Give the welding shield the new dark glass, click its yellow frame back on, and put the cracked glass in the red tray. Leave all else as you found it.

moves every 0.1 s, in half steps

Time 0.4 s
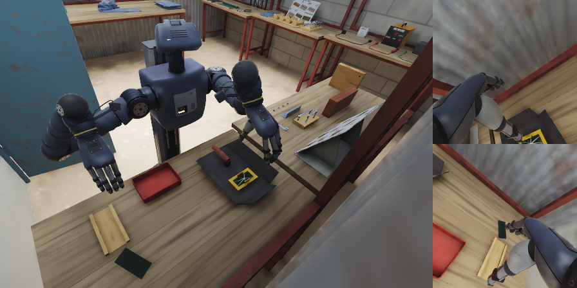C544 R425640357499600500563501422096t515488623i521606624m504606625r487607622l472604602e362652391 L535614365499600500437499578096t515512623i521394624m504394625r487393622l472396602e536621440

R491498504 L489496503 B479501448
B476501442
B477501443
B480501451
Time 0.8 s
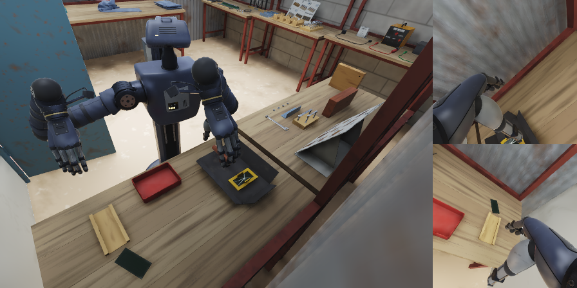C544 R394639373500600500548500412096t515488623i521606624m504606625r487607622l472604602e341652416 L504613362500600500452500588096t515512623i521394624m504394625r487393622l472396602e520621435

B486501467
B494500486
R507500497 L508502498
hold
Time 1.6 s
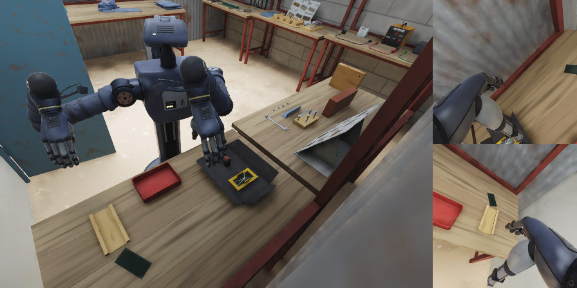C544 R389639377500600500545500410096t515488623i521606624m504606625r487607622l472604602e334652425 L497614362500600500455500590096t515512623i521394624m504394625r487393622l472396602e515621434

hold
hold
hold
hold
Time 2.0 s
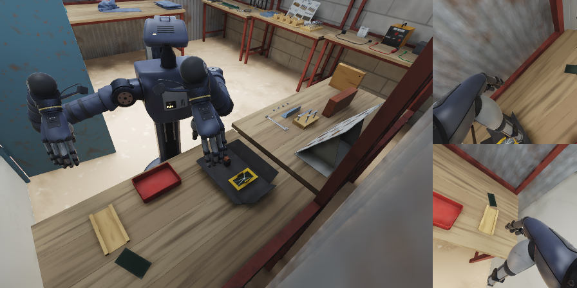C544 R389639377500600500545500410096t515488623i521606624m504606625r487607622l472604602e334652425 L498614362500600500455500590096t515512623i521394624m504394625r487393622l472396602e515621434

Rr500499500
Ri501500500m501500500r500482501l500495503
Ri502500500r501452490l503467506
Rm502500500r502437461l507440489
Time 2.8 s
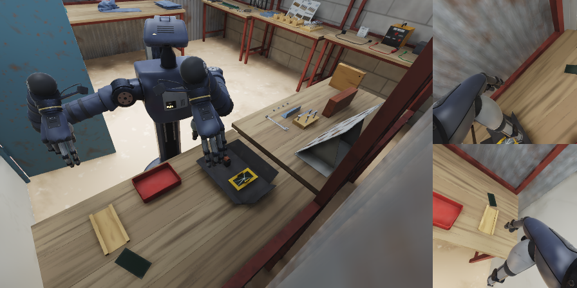C544 R389639377500600500545500410096t515488623i524605624m506606625r490540571l478539564e334652425 L498614362500600500455500590096t515512623i521394624m504394625r487393622l472396602e515621434

Rt500503501i500494501m500497500r500501495l501500496 L502500501t500497501i500503501m500503500r500503500l500502501
Rt500511501i500485501m500488500 L512510507500498500500t500489501i500511501m500512500r500512500l500509504e518512501
Rt500511501i500486501m500488500r500500497 L523522516t500488501i500511501m500512500r500512500e544524505
Rt500512500i500489500m500488500 L543538526500496500500t500488500i500512500m500512500r500512500e579526512
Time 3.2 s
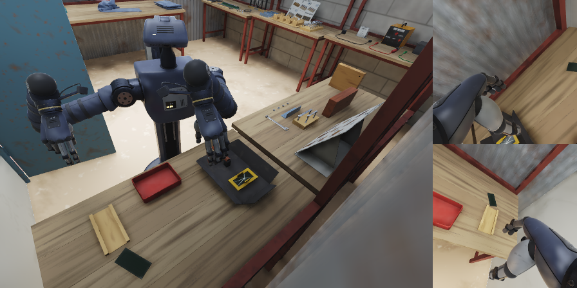C544 R388639377500600500545500410080t515498624i524591626m506595625r490540566l479539560e334652425 L501617364500600500454500589081t515501625i521406626m504405625r488405622l472404606e519624434

Rt500511500i500496500m500488500 L556550536500492500500t500498500i500500499m500501500r500506500l501504502e604526525
Rt500506500i500496500m500495500 L566562542502492501500t500487501i500507501m500505500r500506500l501506503e608534534
Rt500506500i500496500m500495500 L568566546502492501500t500496500i500504500m500505500e600536539
Rt500507500r500500499 L568566546500492500500t500486500i500508501m500504500e600534551
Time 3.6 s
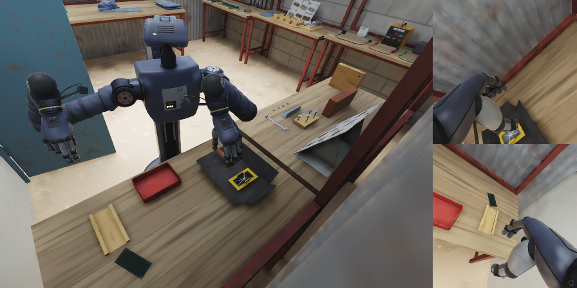C544 R389639377500600500545500410065t515506624i524586626m506587625r490540566l479539560e334652425 L514629372500600500449501586066t515492625i521411626m504410625r488411622l473409608e542631441

Rt500502500i500499500 L568566546500492500500t500503499i500499499m500502500e598522559
Rt500508500i500496500m500495500l500500499 L570568547502492501500t500503500i500499500m500501500e592510565
Rt500499500i500500499m500499500l501500500 L570566547502492501500e585506572
Rt500498500i500501500 L571566545502490501500t500502500e579496575
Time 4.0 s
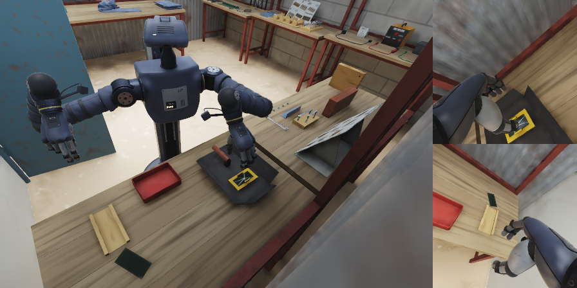C544 R389639377500600500545500410056t515512624i524583625m506583625r490540566l479539559e334652425 L531646383501600500443501582067t515494625i521412626m504412625r488412622l473410609e562635456

Ri500502500l500500501 L569566544502490501500i500501500e569502579
L567568545502492501500e556524573
L561572542500492500500e542540565
L547576531500494500500e529544552
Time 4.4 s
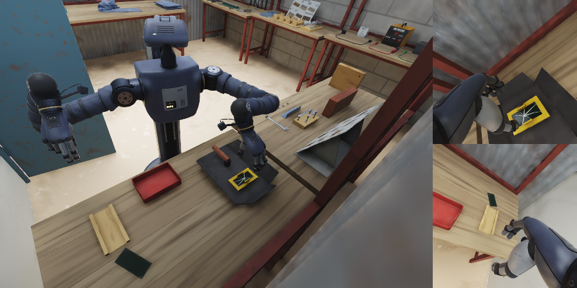C544 R389639377500600500545500410061t515509624i524585625m506584625r490540566l478539560e334652426 L544660392500600500439500579066t515494625i521412626m504412625r488412622l473410609e575639472

L527578516e519538539
L510566506500498500500
L502544501
L500522500
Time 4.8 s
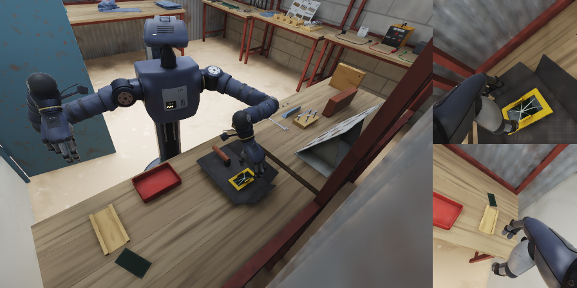C544 R389639377500600500545500410061t515509624i524585625m506584625r490540566l478539560e334652425 L547674394500600500437500578066t515494625i521413626m504412625r488412622l473410609e578646478

L500508500
hold
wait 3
R504504498501500498500
R508510495502500497500
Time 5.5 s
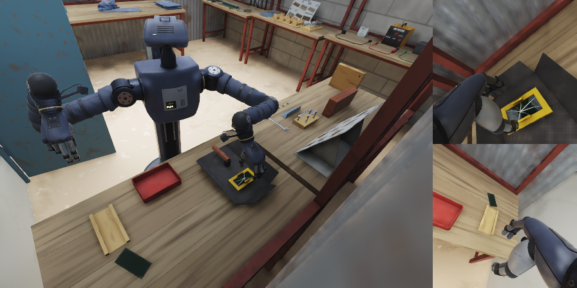C544 R389640377501600500545500410061t515509624i524585625m506584625r490540566l478539560e334652425 L547675394500600500437500578066t515494625i521413626m504412625r488412622l473410609e577647478

R511516493503502495500e509516493
R517520491505502491500e513524489
R523522488506500490500e514526488
R529526487506500490500e518526485
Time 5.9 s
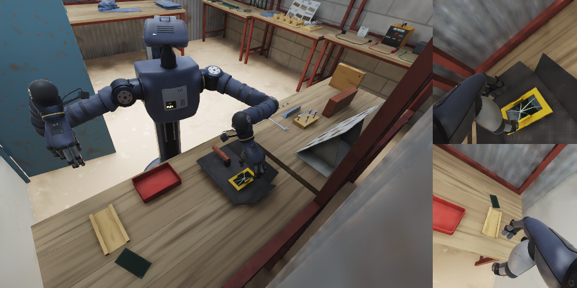C544 R392643375505600504544501410061t515509624i524585625m506584625r490540566l478539560e336656424 L547675394500600500437501578066t515494625i521413626m504412625r488412622l473410609e577647478

R539530486507498488500e522530483
R549532485508498486500e531532476
R558532486510496487500e536536471
R568530487508494486500e540532468
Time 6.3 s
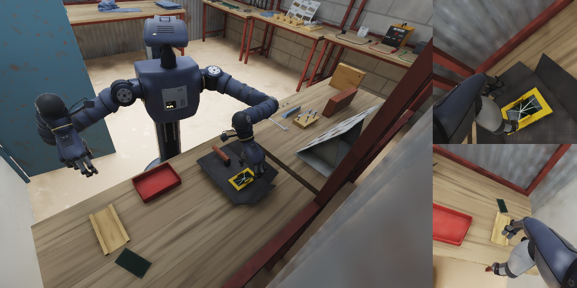C544 R402650372514598510545502411061t515509624i524585625m506584625r490540566l478539560e342663418 L547675394500600500437501578066t515494625i521413626m504412625r488412622l473410609e577647478

R579528489508494486500e544530466
R588526492507492488500e551528461
R599522499506488490500e558524458
R607516504506486490500e562518455
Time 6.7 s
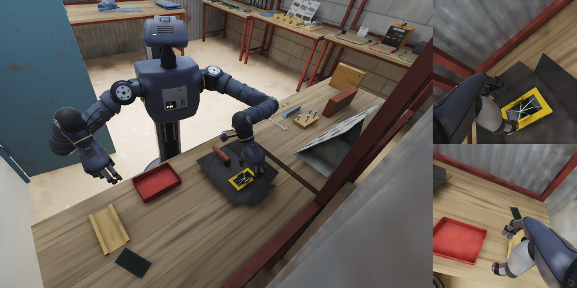C544 R424657371523596518552504415061t515509624i524585625m506584625r490540566l478539560e353669410 L547675394500600500437501578066t515494625i521413626m504412625r488412622l473410609e577647478

R613510510505486491500e565510455
R617506519501484494500e567502454
R617502526499482497500e570496453
R615498534498482499500e572488454
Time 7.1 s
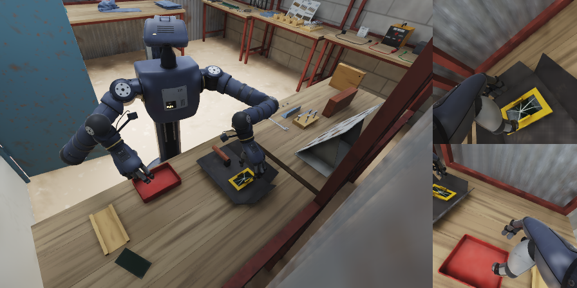C544 R446658374524594523561504421061t515509624i524585625m506584625r490540566l478539560e369669399 L547675394500600500437501578066t515494625i521413626m504412625r488412622l473410609e577647478

R612496539496482500500e570480458
R606496545493482500500e569474462
R599496548491482504500e567468466
R588498551490482505500e567462470
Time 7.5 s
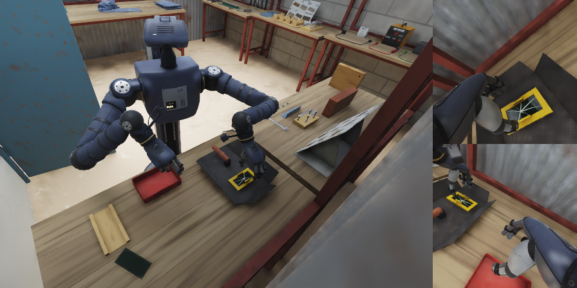C544 R473658384518596522573502432061t515509624i524585625m506584625r490540566l478539560e385663390 L547675394500600500437501578066t515494625i521413626m504412625r488412622l473410609e577647478

R580500550490484505500e558460474
R569502548489486507500e557460478
R558504544487488506500e550460483
R549506539487490506500e545460487
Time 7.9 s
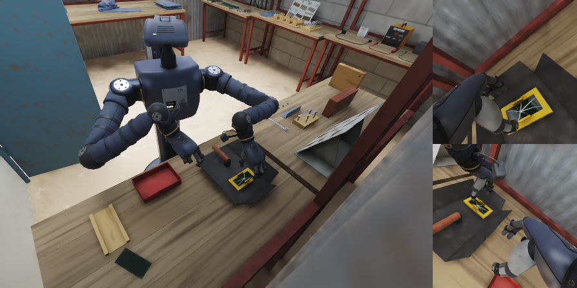C544 R489658394510598515580501440061t515509624i524585625m506584625r490540566l478539560e398654385 L547675394500600500437500578066t515494625i521413626m504412625r488412622l473410609e577647478

R540508534489490507500e538464490
R532506528490492505500e532466493
R523506523491494504500e524472496
R517506518493496503500e518478497
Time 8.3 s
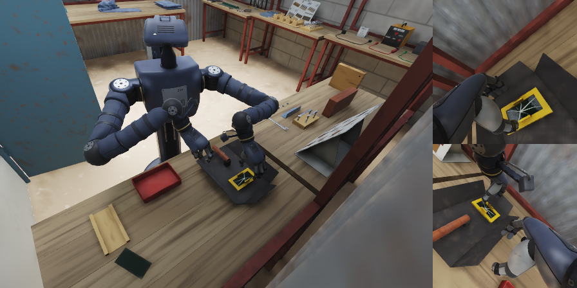C544 R496660401504600507584500445061t515509624i524585625m506584625r490540566l478539560e405646383 L547675394500600500437500578066t515494625i521413626m504412625r488412622l473410609e577647478

R512504512493496503500e517484499
R506502506e505492499
R502500504
hold
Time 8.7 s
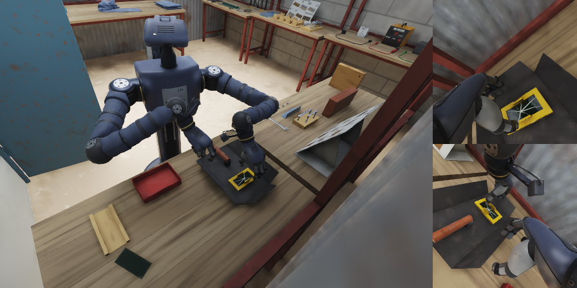C544 R498661402503600504585500447061t515509624i524585625m506584625r490540566l478539560e407644383 L547675394500600500437500578066t515494625i521413626m504412625r488412622l473410609e577647478

hold
hold
R508512502504500498500 L490514501t500496500i500504500m500505500r500505500l500504500
R517524506506500494500 L483526501
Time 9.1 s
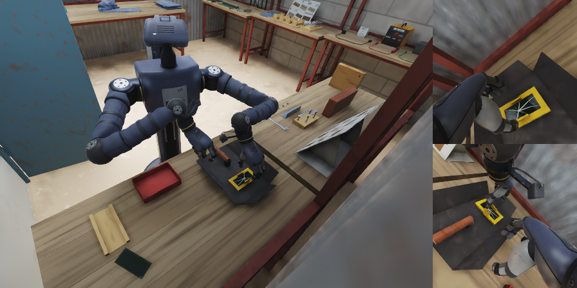C544 R499662403504600506585500447061t515509624i524585625m506584625r490540566l478539560e407645383 L546677394500600500437500578062t515492625i521414626m504415625r488414622l473413609e577647477

R528538512509500493500 L484532500t500496500i500504500
R539550516512500491500 L488532500t500492500i500503500
R547560519514500488500 L493532500t500499500i500501500
R549566520515500486500 L497526501t500493500i500504500m500502500
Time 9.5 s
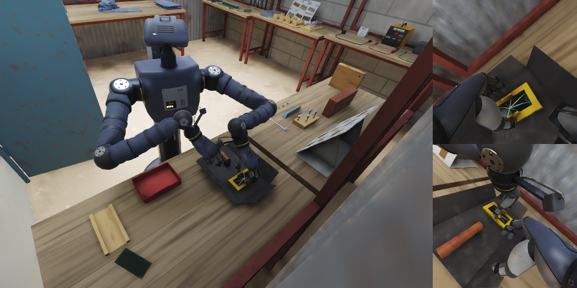C544 R508674407512598515585498447061t515509624i524585625m506584625r490540566l478539560e410654385 L544684394500600500437500578054t515487625i521418626m504417625r488416622l473414609e576651477

R544562517514500488500 L500516500t500503500i500499500m499500500
R535554512511500490500 Li500499500m500499500
R525542506 Lm500499500
R513530501
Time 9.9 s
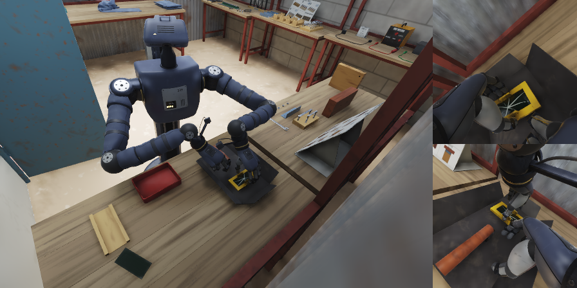C544 R515684409517596522585497447061t515509624i524585625m506584625r490540566l478539560e413664388 L544685394500600500437500578056t515489625i521417626m504417625r488416622l473414609e576652478

R505516499
hold
hold
hold
R500506500 Lt500492500i500508500m500509500r500508500l500509500
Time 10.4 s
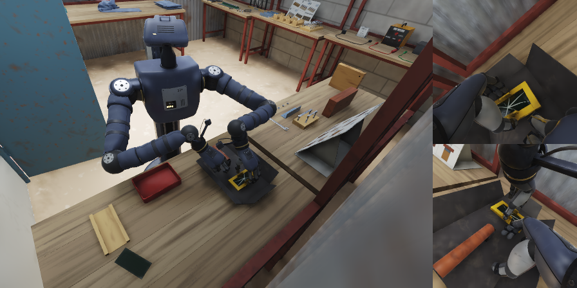C544 R516686409517596521585497447061t515509624i524585625m506584625r490540566l478539560e413665389 L544685394500600500437500578057t515489625i521417626m504417625r488417622l473414609e576652478

R500514500 Lt500488500i500512500m500512500r500512500l500513500
R500516500 Lt500488500i500511500m500511500r500512500
R500514500 Lt500492499i500503499m500501499r500504500l500503500
R499512502 Lt501479495i500508498m500504498
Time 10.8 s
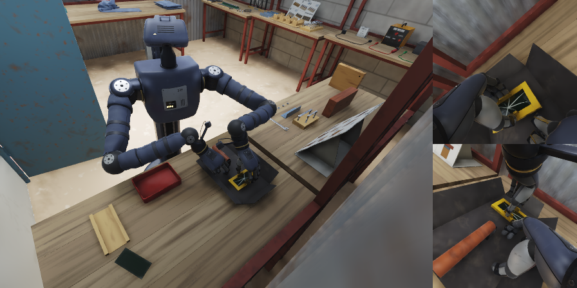C544 R516689409517596521585497447061t515509624i524585625m506584625r490540566l478539560e412667390 L544685394500600500437500578044t515483625i521424626m504424626r488428622l473426609e576652478

R499512502 Lt503467490i499515496m500507497
R499516502m500501500 Lt503468490i499517496m500509497
R499520502502500501500 Lt503467490i499521496m501513497r500503500l500503500
Li500521495m501514497
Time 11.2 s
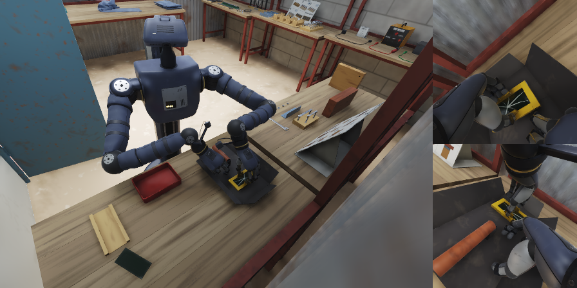C544 R516689409517596522585497447061t515509624i524585625m506585625r490540566l478539560e412667390 L544685394500600500437501578042t515480624i521424626m504423625r488429622l473427609e576652478

Lr500503500
Rm500501501
Rt499499500
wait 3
Rm500501502 L502498497
hold
Rt498500501
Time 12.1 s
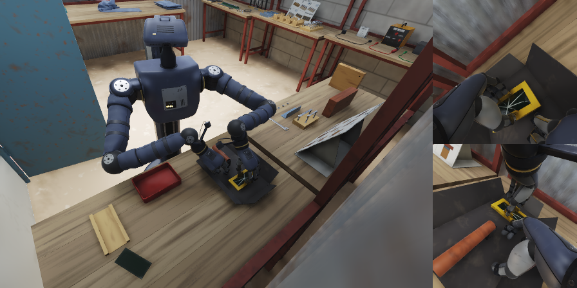C544 R516689409518596521585496447061t516509624i524585625m507584625r490540566l478539560e412667390 L544685394500600500437500578042t515481625i521424625m504424626r488431622l473428609e576652478

hold
hold
R501502498500500500500m500502501
Rt498499500
Rm499502500
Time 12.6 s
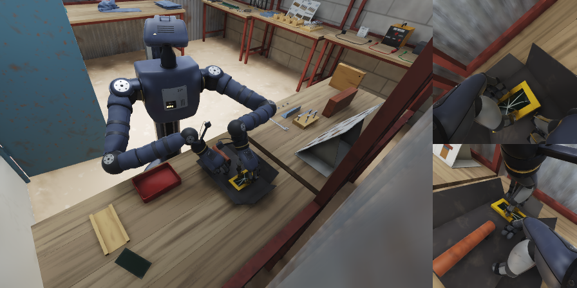C544 R516689408518596521584496447061t514509625i524585625m507585626r490540566l478539560e412667390 L544685394500600500437500578042t515481625i521424625m504424626r488431622l473428609e576652477

Rt500500499
hold
R500500500
Rt501500500
Rm500499500
hold
Rt500498500i500502500m500501499
R498510503 L500494500
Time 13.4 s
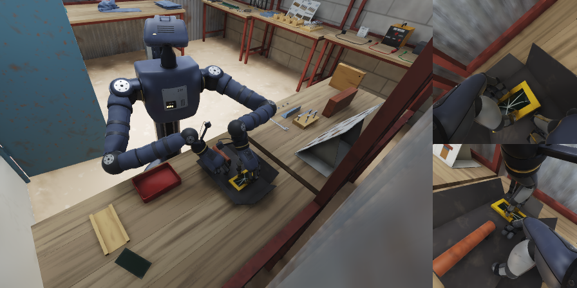C544 R516689408518596521584496447063t515508624i524586625m506586625r490540566l478539560e412667390 L544685394500600500437500578042t515481625i521424625m504424626r488431622l473428609e576652477

R497520505502500501500 L500490500
R497522505 L500486500t503468490i499519496
L498482499
L498486499
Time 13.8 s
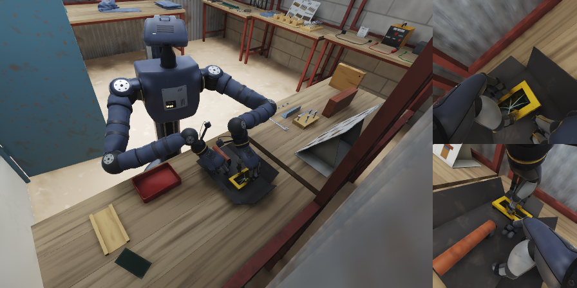C544 R516689409518596522585497447063t515509624i524587625m506587625r490540566l478539560e412667390 L544682394500600499437501578042t515481624i521424625m504424626r488431622l473428609e576651477

Rt500497501m500499501 L501486498
Rt500496501 L503470499
L503452502
Rt500496501m500499501 L512434514500498500500
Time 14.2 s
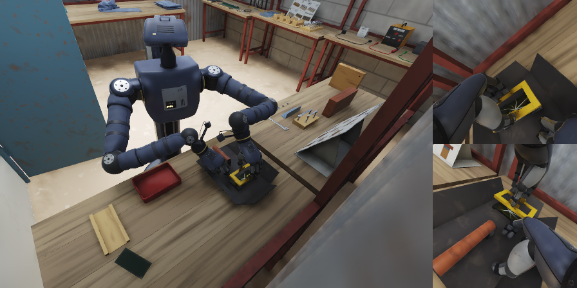C544 R516689409517596522585497447063t515509625i524587625m506587625r490540566l478539560e412667390 L544674395500600499437501578042t516481624i521424626m504424626r488431622l473428609e576648476

R500520504t500495500 L524428531502496501500
R500506504 L544442552502492501500
R501488503t500494500 L558466570500488500500e533478569
R508456498t500498500m500498501 L564480580500486500500
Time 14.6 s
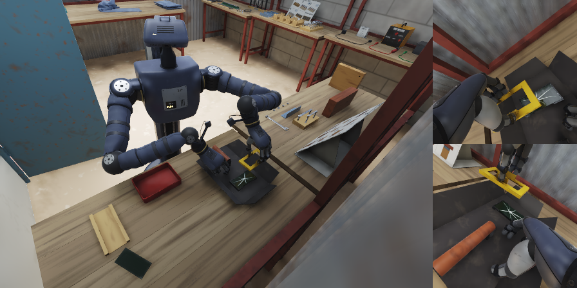C544 R516688409517596522585497447067t515505625i524587625m506587626r490540566l478539560e412667390 L553663405500600499433501574042t516481624i521424626m504424626r488431622l473428609e582642485

R515430490497502501500t500501500m500499500 L563482585500486500500
R530444481493512508500t500503500m500500499 L562484584502486501500
R547472468489522514500 L563486582502486501500
R561490460485526517500 L565486581500486500500
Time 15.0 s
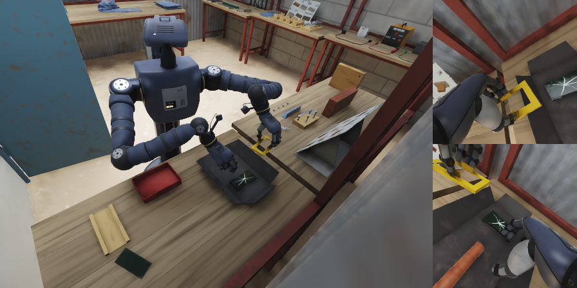C544 R524677403512598514578500438065t515506625i524587625m506586625r490540566l478539560e423658388 L568659426500600499424500565042t516481624i521424626m504424626r488431622l473428609e587640506

R566500456484526516500 L564484580501486498500
R563502456485524514500 L558484574503486499500
R557502460486522512500e574460524 L552486569502488501500
R545502468489518510500 L539490551500492500500
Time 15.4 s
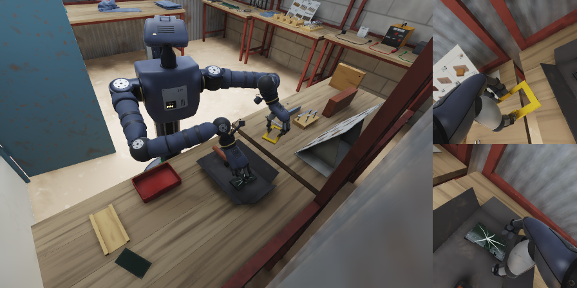C544 R537678393502600503566501425065t515507625i524587625m506586625r490540566l478539560e441650393 L581656442500600500418500557042t516481624i521424626m504424626r488431622l473428609e587637526

R530502481491512507500 L526492534500494500500
R513502489493506503500 L513496517
hold
R499500497 L498500499
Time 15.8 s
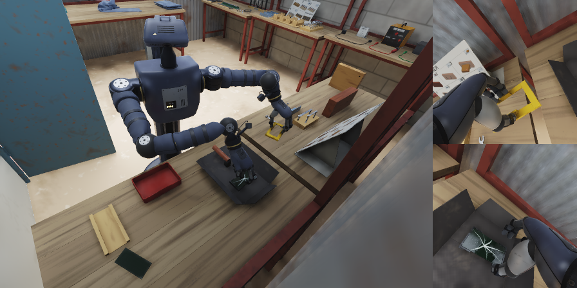C544 R540678391500600500563500422065t515507625i524587625m506586625r490540566l478539560e446647395 L583655445500600500417500556042t516481624i521424626m504424626r488431622l473428609e586636532

hold
hold
hold
L499500502
hold
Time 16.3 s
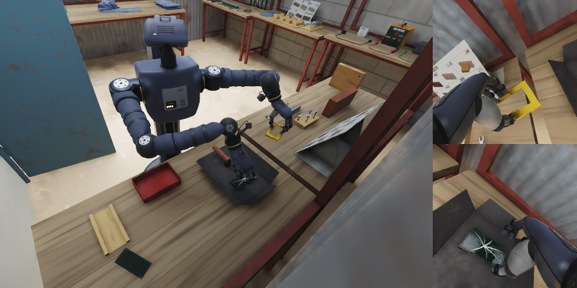C544 R540678391500600500563500422065t515507625i524587625m506586625r490540566l478539560e446647395 L584655445500600500417500556042t516481624i521424626m504424626r488431622l473428609e586636532

L499500502
hold
hold
R508516507t500502500i500497500m500498500e508494502
R516530512t500503500i500498500l501500499e511488504
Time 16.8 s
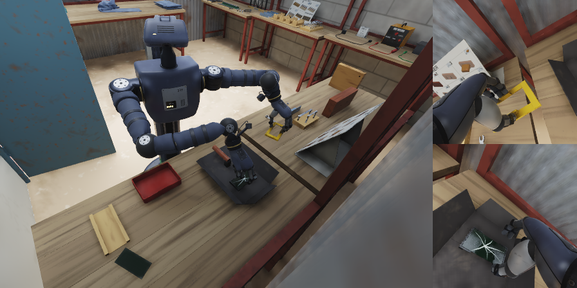C544 R541679392500600500563500422064t515507625i524586625m506586625r490540566l478539560e447647395 L583655445500600500417500556042t516481624i521424626m504424626r488431622l473428609e586636532

R520536514t501514499i499493500m500493499r500501498l501501498e515488507
R519538511t500502500i500498500m500498500r500500501l501500500e509490505
R510536506t500513499i500493500m500493500r500500499l500500499e508488502
R502528501t499494500i500502500m500503501r500500501l500500501e501486498
